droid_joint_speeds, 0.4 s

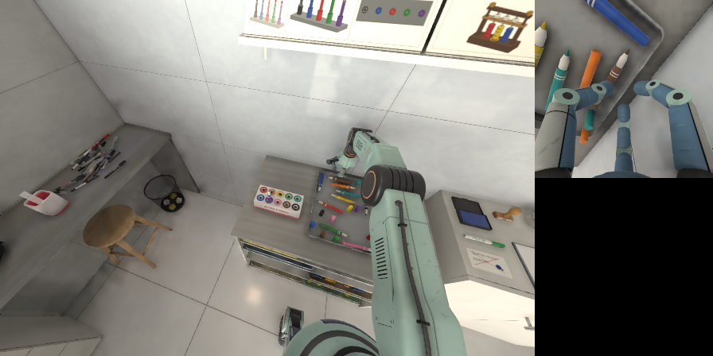R joints -4 71 38 -1 56 3, 721 58 73, 15 1 -99, 99 3 15, 31, tips 0 -24 147, 20 12 147, -20 11 147. Torso joints 302. Base. Camera 42 233 787, 58 19 -79, 31 -95 0

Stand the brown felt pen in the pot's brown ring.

[-0.01, 0.12, -0.18, -0.03, 0.11, 0.03, 0.78, 0.000, 0.000, 0.000, 0.000, 0.000, 0.000, 0.000, 0.000, 0.000, 0.000, 0.000, 0.000, 0.000]
